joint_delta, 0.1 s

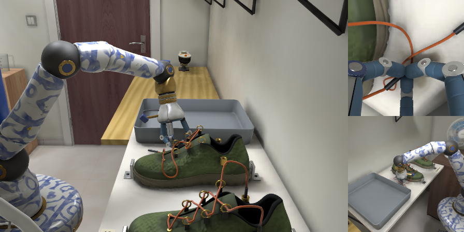R joints -10 28 37 87 -40 77 -34, 510 210 1110, 24 -31 -92, 4 95 -31, 1, tips 0 -10 132, 6 3 132, -7 6 132. Torso joints 572. Base. Camera 642 -643 1567, -15 92 -37, 99 17 1

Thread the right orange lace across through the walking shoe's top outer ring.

R560461538549567466405499t500506496i493496494m507493494 B500500500
